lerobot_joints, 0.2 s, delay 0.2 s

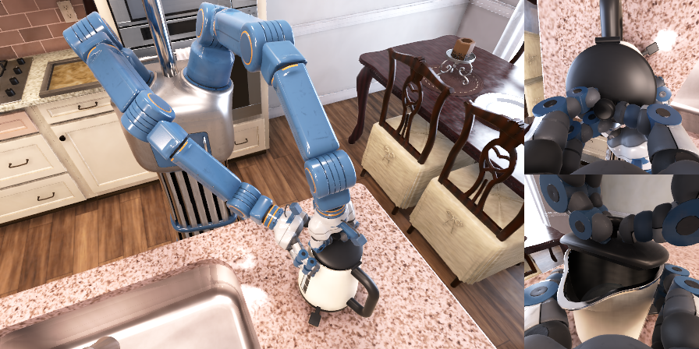R joints -18 106 21 45 142 29 -105, 611 332 172, 63 75 -21, 76 -64 0, 103, tips 0 -62 118, 15 64 118, -15 64 118. L joints 8 67 -14 46 -17 63 112, 628 347 229, -2 15 -99, 46 -88 -14, 7, tips 0 13 105, 17 -22 112, -15 -11 106. Torso joints 461. Camera 986 145 845, -68 10 -72, 18 98 -3
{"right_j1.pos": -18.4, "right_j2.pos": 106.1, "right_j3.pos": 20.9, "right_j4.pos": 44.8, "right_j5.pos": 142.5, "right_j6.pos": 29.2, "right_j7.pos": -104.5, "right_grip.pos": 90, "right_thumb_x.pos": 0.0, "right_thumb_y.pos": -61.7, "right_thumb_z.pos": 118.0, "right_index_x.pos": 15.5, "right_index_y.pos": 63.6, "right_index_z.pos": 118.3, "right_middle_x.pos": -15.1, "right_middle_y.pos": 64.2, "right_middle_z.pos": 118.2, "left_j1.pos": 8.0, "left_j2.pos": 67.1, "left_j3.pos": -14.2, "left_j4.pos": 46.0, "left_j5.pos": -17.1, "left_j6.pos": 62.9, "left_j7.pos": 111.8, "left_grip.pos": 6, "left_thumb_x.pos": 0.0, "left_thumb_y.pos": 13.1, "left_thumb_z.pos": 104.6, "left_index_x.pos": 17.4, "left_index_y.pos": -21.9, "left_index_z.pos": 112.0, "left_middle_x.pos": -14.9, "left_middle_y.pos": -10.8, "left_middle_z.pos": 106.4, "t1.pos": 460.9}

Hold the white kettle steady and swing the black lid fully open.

{"right_j1.pos": -18.7, "right_j2.pos": 106.4, "right_j3.pos": 20.9, "right_j4.pos": 44.3, "right_j5.pos": 142.1, "right_j6.pos": 28.9, "right_j7.pos": -104.3, "right_grip.pos": 76, "right_thumb_x.pos": 0.0, "right_thumb_y.pos": -44.1, "right_thumb_z.pos": 120.4, "right_index_x.pos": 15.4, "right_index_y.pos": 46.9, "right_index_z.pos": 121.2, "right_middle_x.pos": -15.2, "right_middle_y.pos": 47.7, "right_middle_z.pos": 121.1, "left_j1.pos": 6.3, "left_j2.pos": 57.0, "left_j3.pos": -14.8, "left_j4.pos": 63.6, "left_j5.pos": -20.2, "left_j6.pos": 42.6, "left_j7.pos": 110.3, "left_grip.pos": 7, "left_thumb_x.pos": 0.0, "left_thumb_y.pos": 15.3, "left_thumb_z.pos": 105.7, "left_index_x.pos": 12.6, "left_index_y.pos": -13.4, "left_index_z.pos": 106.4, "left_middle_x.pos": -13.9, "left_middle_y.pos": -15.1, "left_middle_z.pos": 108.6, "t1.pos": 460.9}
